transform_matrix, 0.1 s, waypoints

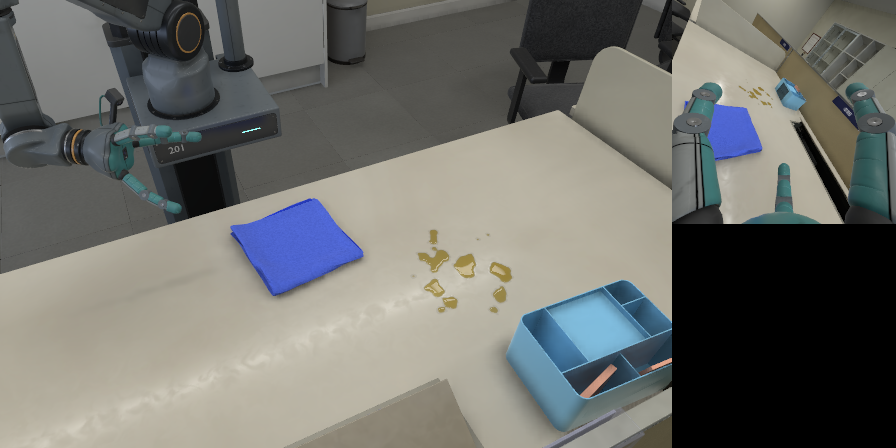R 426 -71 247, 52 85 -7, 85 -51 14, 142, tips 0 -82 147, 71 41 147, -71 41 147. Camera 1159 -113 768, -65 29 -70, 42 91 0
matrix: -0.088 0.850 0.519 0.426 0.135 -0.506 0.852 -0.071 0.987 0.145 -0.070 0.247; gripper: 0.142; thumb: 0.000 -0.082 0.147; index: 0.071 0.041 0.147; middle: -0.071 0.041 0.147

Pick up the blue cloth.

matrix: -0.088 0.850 0.519 0.427 0.135 -0.506 0.852 -0.066 0.987 0.145 -0.070 0.244; gripper: 0.131; thumb: 0.000 -0.070 0.147; index: 0.061 0.035 0.147; middle: -0.061 0.035 0.147
